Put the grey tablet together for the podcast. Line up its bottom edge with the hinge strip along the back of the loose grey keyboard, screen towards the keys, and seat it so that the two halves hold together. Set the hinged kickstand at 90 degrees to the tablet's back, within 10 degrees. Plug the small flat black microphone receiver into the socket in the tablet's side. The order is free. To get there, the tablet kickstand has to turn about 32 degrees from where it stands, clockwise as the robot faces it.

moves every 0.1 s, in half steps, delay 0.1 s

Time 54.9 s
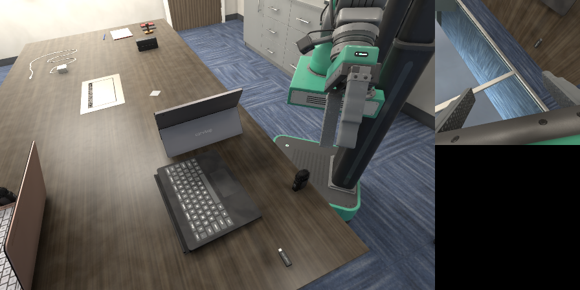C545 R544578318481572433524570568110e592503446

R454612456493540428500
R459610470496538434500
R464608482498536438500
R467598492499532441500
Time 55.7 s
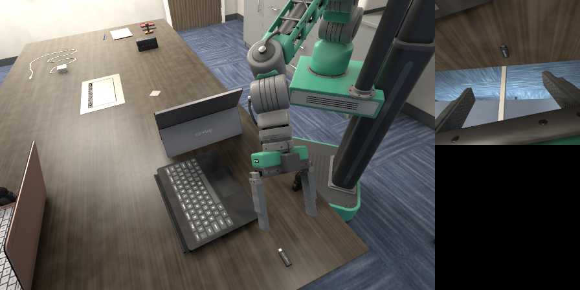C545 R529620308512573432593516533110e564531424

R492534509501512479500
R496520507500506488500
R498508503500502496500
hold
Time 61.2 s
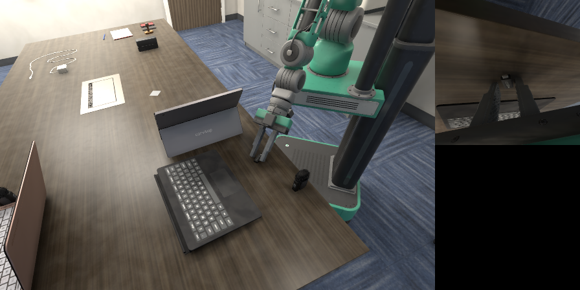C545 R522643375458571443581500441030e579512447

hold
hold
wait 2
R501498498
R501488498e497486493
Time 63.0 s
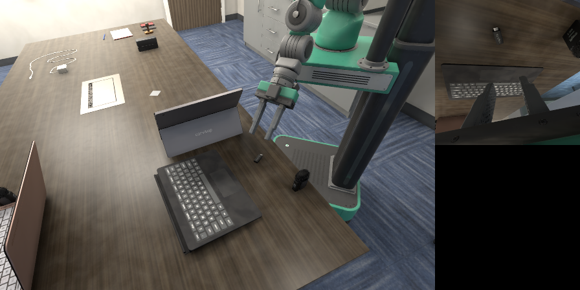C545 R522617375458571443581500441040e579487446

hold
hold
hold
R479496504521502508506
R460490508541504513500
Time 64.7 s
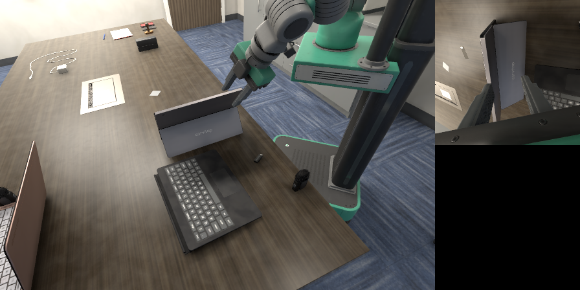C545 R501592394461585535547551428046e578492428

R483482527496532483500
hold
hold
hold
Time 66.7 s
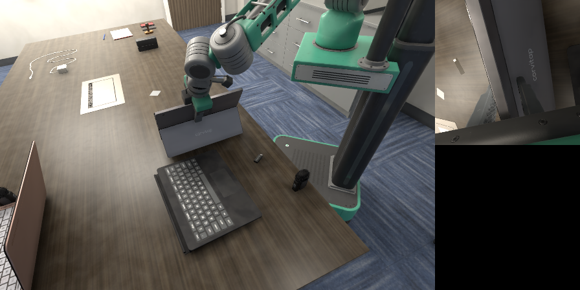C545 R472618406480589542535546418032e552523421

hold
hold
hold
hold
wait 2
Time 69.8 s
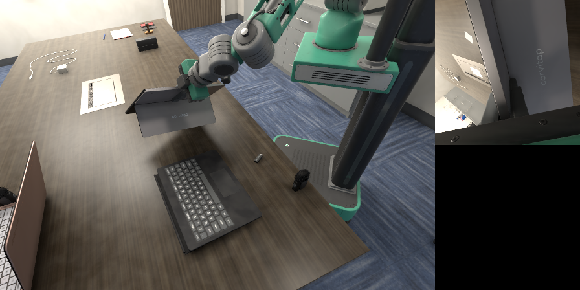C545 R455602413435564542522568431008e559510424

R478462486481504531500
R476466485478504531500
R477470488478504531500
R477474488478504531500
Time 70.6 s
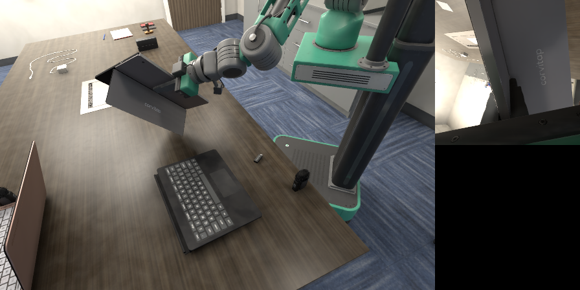C545 R444590407413539530491546412008e560511424

R477500488479504534500
R476508485480504532500
R476520485478502531500
R476526485477502533500
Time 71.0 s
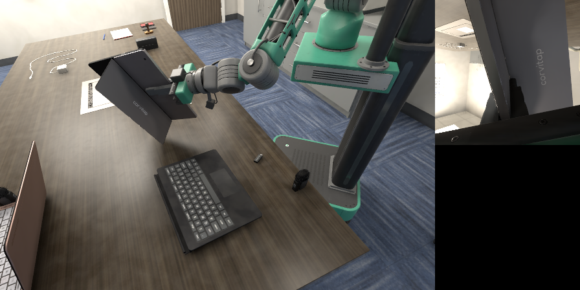C545 R439591404407522528479529406008e557521420

R477536488479504534500
R476542485481504531500
R483544490485502524500
R490538494490500517500
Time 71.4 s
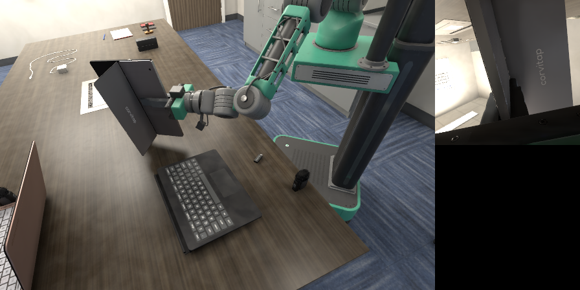C545 R433598401404505528472508404008e554543416

R497528498494500510500
R498518499
hold
R501502503
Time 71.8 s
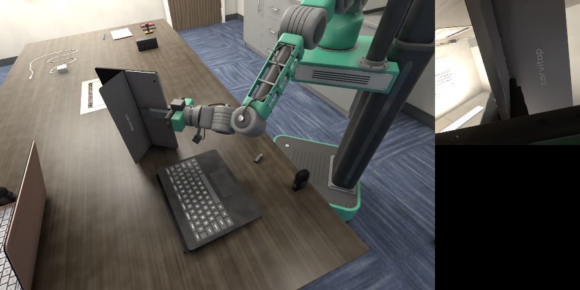C545 R432605400404498529471501404008e553557416

hold
hold
R502504501500500500528
hold
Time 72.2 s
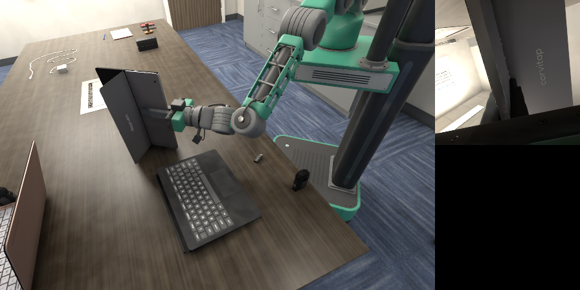C545 R432605401404498528472500404008e553557416

hold
hold
R500500500
hold
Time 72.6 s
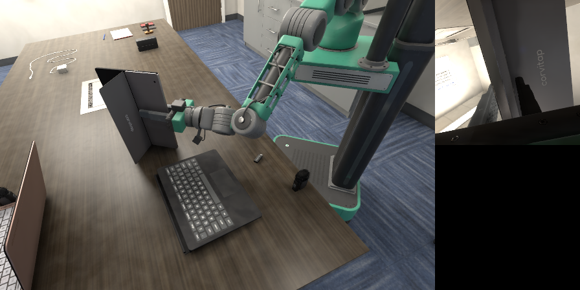C545 R432605401404498528472500404033e553558416

hold
hold
R540498489497500486500
R580496476492500474500
R606486469491500469500
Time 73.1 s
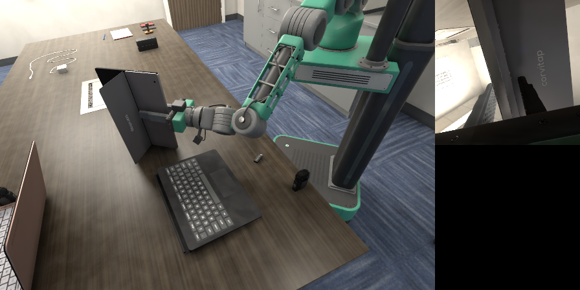C545 R434606400404501528472501404036e554554415

R605498475492502467500
R596512474494504461500
R589530477499504452500
R583548476503502445500
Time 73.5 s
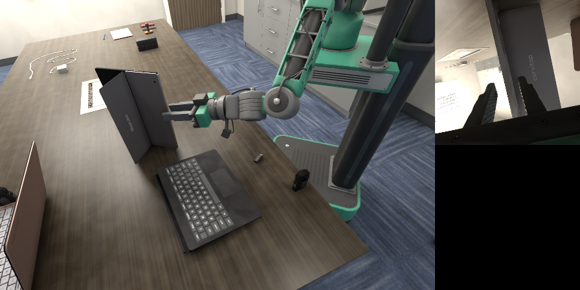C545 R455605394407524528472501404036e564531412

R578558475506498440500
R580558469507494439500
R581552468507490439500
R583548469509484440500
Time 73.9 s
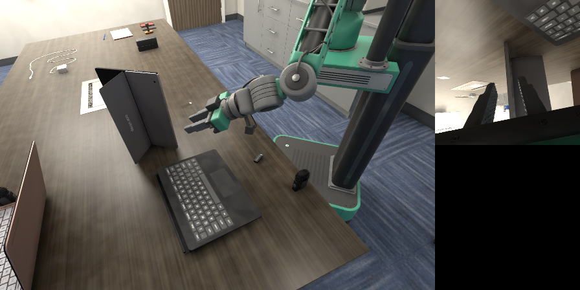C545 R471616388422557528476515404036e569519414

R584542467509480440500
R581536468508478441500
R579532466508474441500
R577528470508470444500
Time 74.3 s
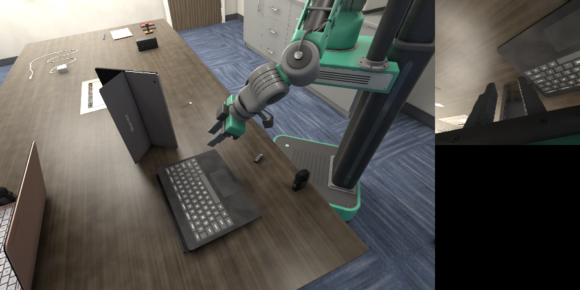C545 R487624381447582524497526403036e570513417

R573522472507468446500
R570518475506466448500
R564514476505464449500
R560512483506460452500
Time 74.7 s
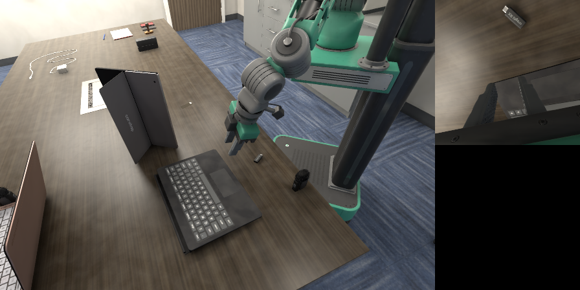C545 R502629375475595520527526408036e567511418

R555508487506460452500
R550504491507458455500
R545500495507456455500
R540496499506456456500
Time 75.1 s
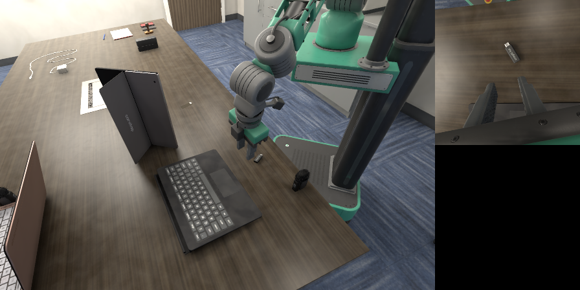C545 R513631372501598521559516421036e563515418

R533496504505460461500
R518496504504474474500
hold
R503498499499498497500
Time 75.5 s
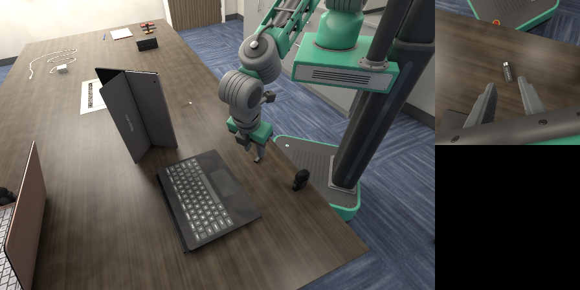C545 R520630372519594527580501440036e559522417

hold
R500500500
R499506502
R504530509500502500500
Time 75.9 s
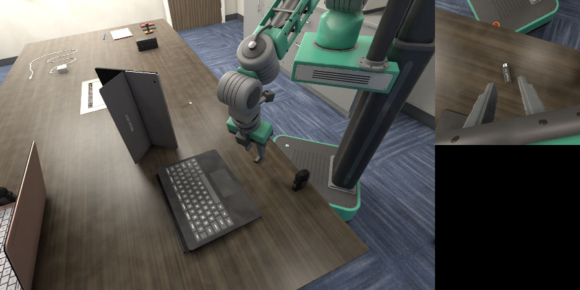C545 R520630372520594527581500441036e559522417

R509556515
R510558518500502500500
R509544512
R507530511
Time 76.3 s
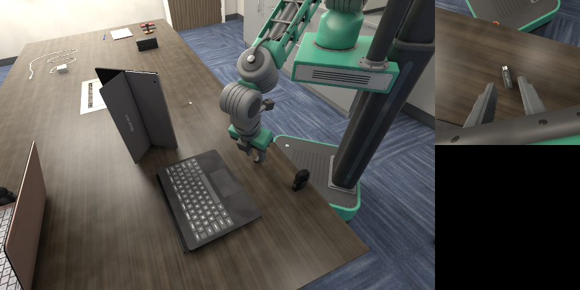C545 R521639375520594527580500440036e558525416

R505524508
hold
R502504501
hold
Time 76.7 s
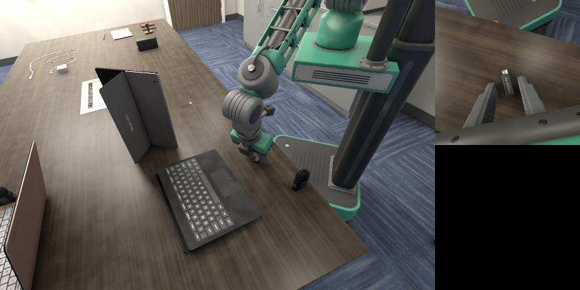C545 R522644376520594527580500440036e557526416

hold
R500502500500500500464
hold
hold
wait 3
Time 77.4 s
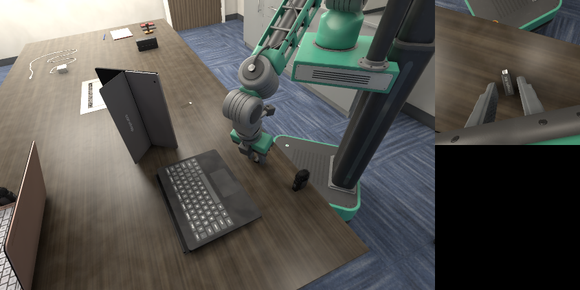C545 R522644376520594527580500440029e558526416

hold
hold
hold
hold
R491472506496500500500
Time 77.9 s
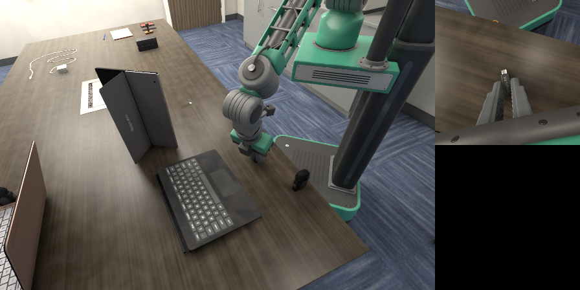C545 R522644376520594527580500440014e558526416

R479444515487498502500
R449436537472496504500
R427454561461492506500
R421462583454492510500
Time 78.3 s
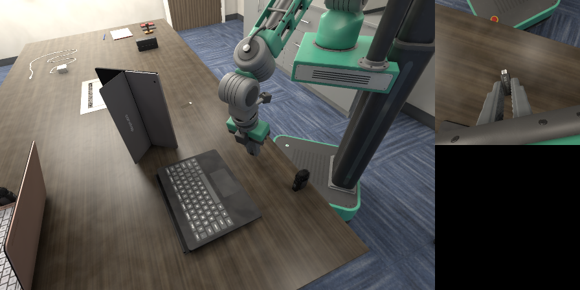C545 R518636379518597518581496441014e557516423

R428460594453492511500
R438454601457494513500
R443454601462496512500
R446450600464496513500
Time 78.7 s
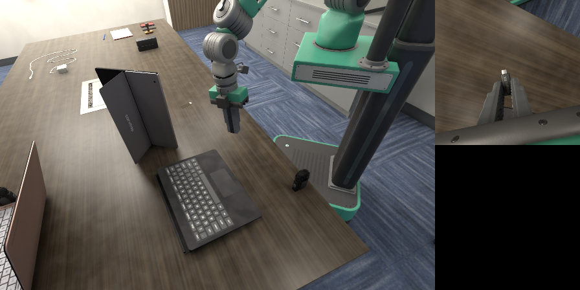C545 R503627398510599487585485449014e555500445

R446444600463494515500
R441436595462496516500
R439432587462496516500
R432422573461496518500
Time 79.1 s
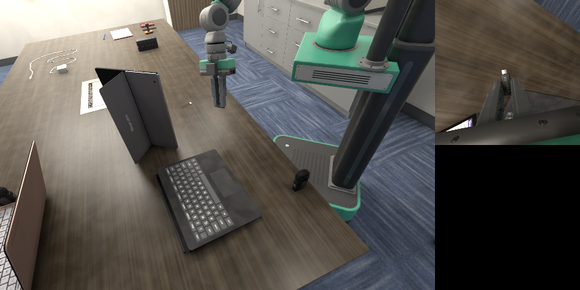C545 R492616419500592461588482456014e557492465

R423412561460496520500
R417406536459496522500
R412404509460496523500
R408404479462496524500
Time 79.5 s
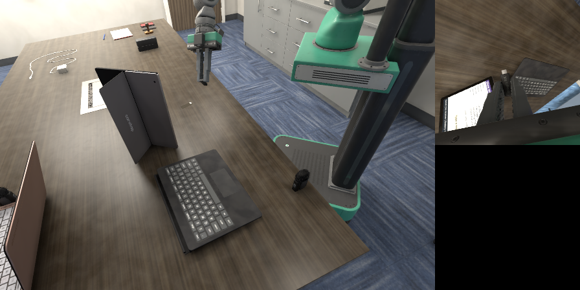C545 R477598431489577438592484464014e555493479

R408404455463498522500
R413412435467498520500
R416416423470498519500
R421422411472498518500
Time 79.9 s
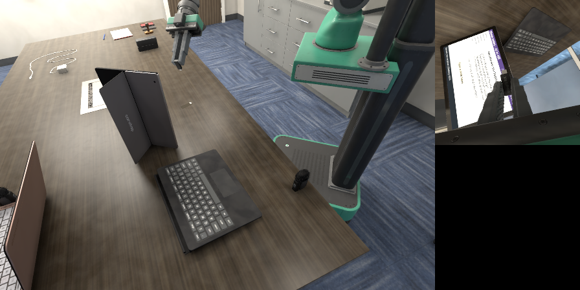C545 R459579425480558421595490469014e546500483

R424426406474500519500
R430434408476500516500
R440448414480500514500
R458480434487500511500
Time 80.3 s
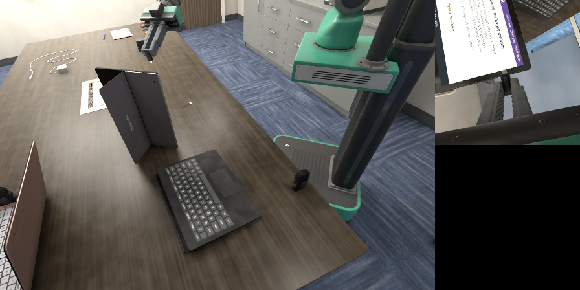C545 R443563408475541412596497471014e538510479

R478508456
R492514479
R499508490498500499500
hold
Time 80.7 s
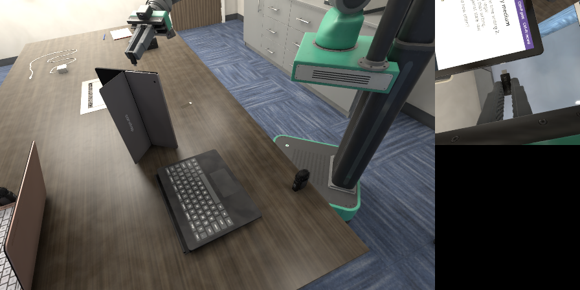C545 R437562399473534410596500471014e534516476

hold
R498506496
R497512493
R496514495
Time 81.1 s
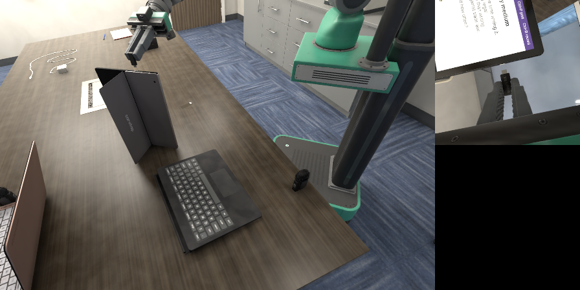C545 R437563399473534410596500472014e533517476

R499512497499500502500
R500512500
R502512501
R500512500
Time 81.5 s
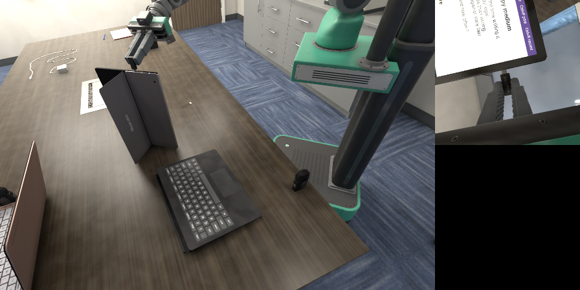C545 R437565398473533410596501472014e533518475

R500512500
hold
hold
R500504500
R500498500
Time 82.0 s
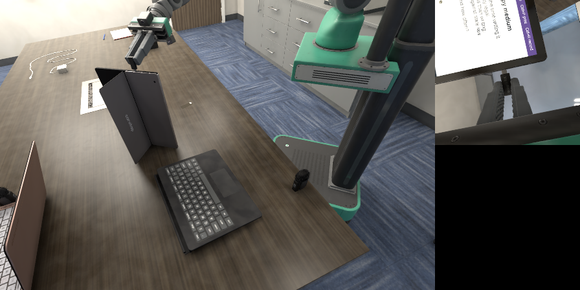C545 R437565398473532409596501472014e533519475

R502496501
R501496503
hold
hold
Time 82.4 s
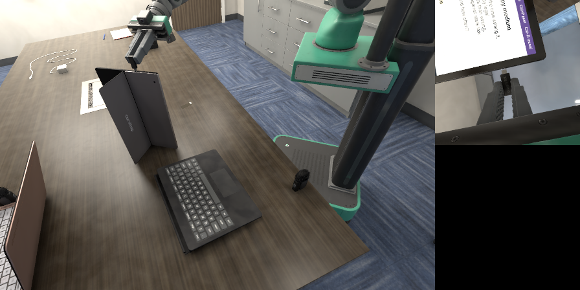C545 R437564398473533410596500472014e533518475

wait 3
R501500498
R501502498
R501506498
R500508500
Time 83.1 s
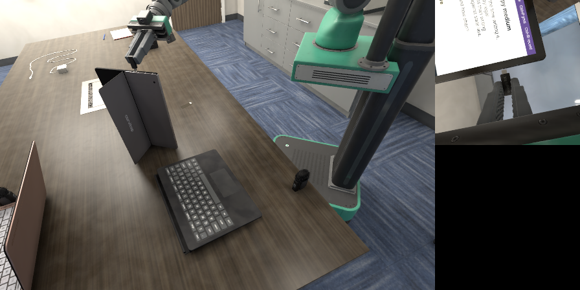C545 R437565398473533410596500472014e533518475

R500510500
R500510500
hold
hold
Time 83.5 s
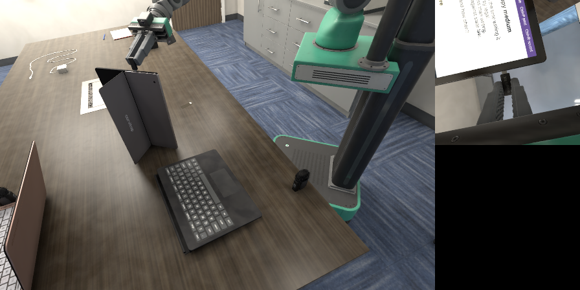C545 R437565398473533409596501472014e533519475

hold
R500512500
R500516500
R500518500
R500520500
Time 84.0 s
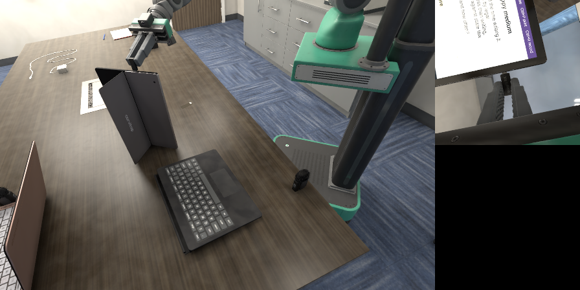C545 R437566398473532409596501472014e533519475

hold
R500514500504500498500
R500506500
R500500500
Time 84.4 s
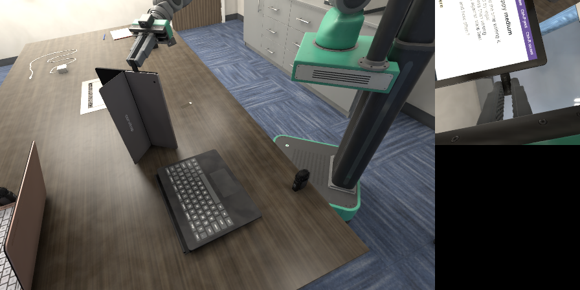C545 R437566398473532409596501472014e532519476

R500498500
hold
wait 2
R500496500
hold
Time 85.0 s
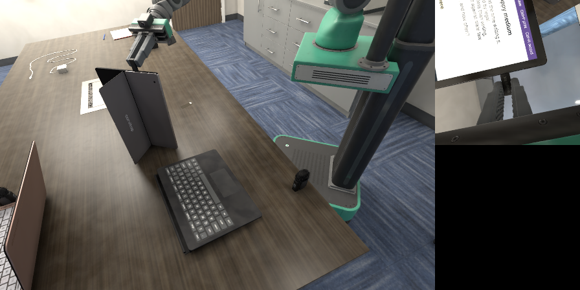C545 R437566398473534410596500472014e533519475

hold
R502496501500500500522
hold
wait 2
R499498502
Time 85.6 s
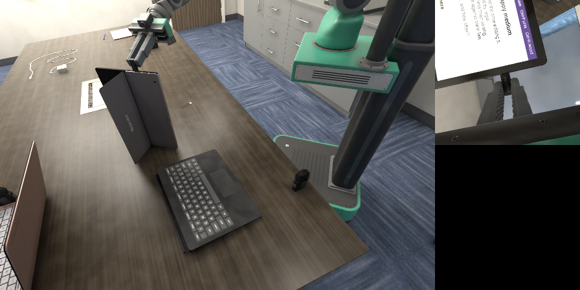C545 R437566398473534410596500472017e533518475

hold
R500502500
hold
hold
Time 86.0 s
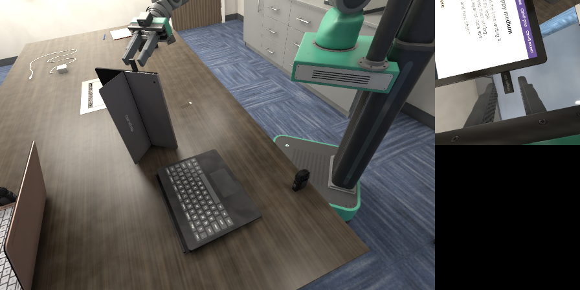C545 R437566398473534410596500472036e533518475

hold
hold
hold
R500502500
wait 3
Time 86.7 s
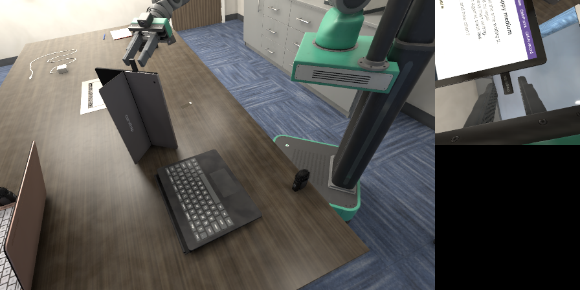C545 R437566398473534410596500472036e533518475

R510490530
R522484556498502499500
R551502547502512489500
R578536518505522480500
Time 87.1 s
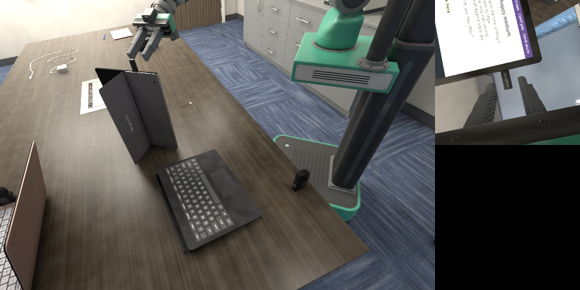C545 R440564405472534410595499470036e535515478

R599560492510532473500
R601570492513538468500
R594572492515542467500
R584572488514544469500
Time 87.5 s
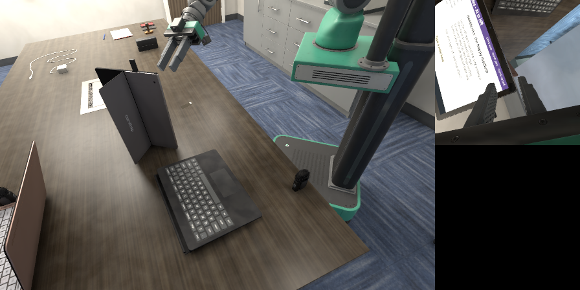C545 R459576405460545420584484448036e552495474

R571570487517546473500
R558564489517546475500
R544556489517548480500
R532552489518548485500
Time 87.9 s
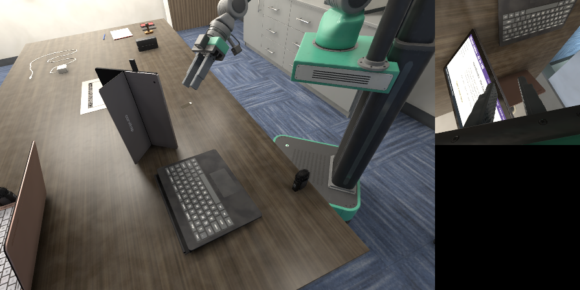C545 R473590402447561441559477423036e568485466

R519546488519548493500
R507540488518548497500
R497534489517546503500
R487528487516546508500
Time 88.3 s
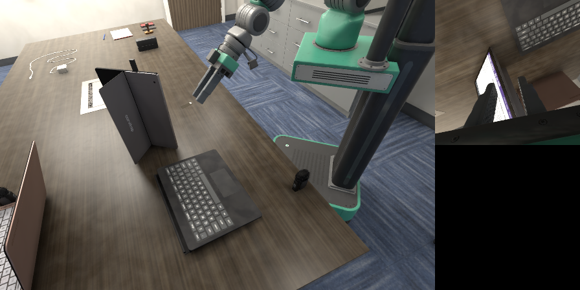C545 R476599400435569468529484406036e575484456

R478524486517544515500
R472520485516542519500
R467518485515540526500
R461514483513536529500
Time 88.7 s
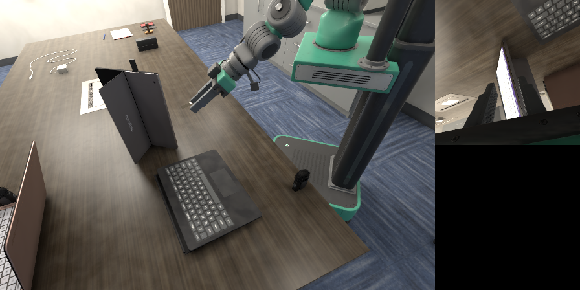C545 R472604398423564497501496400036e572491439

R455510482511532535500
R453508481511530540500
R453506481510526546500
R455506482508520545500
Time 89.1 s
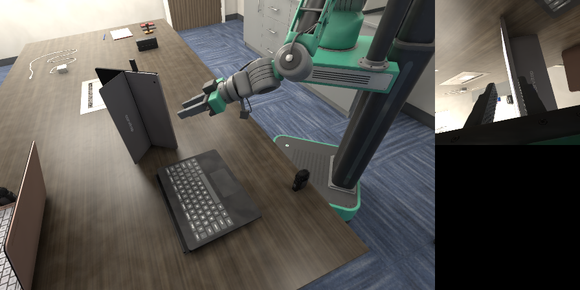C545 R463605394412543520479502402036e569510421

R471504489505512531500
Re489540477
hold
hold
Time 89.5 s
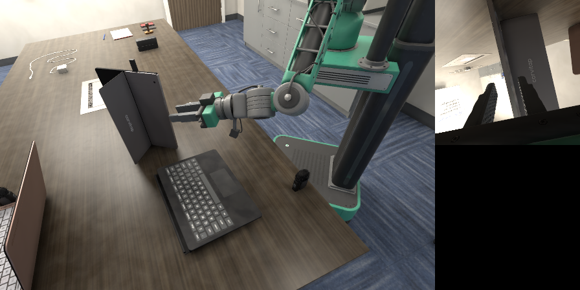C545 R458605392408526528471500404036e566529411

hold
hold
hold
R470504510503500507500
R440506517505500515500
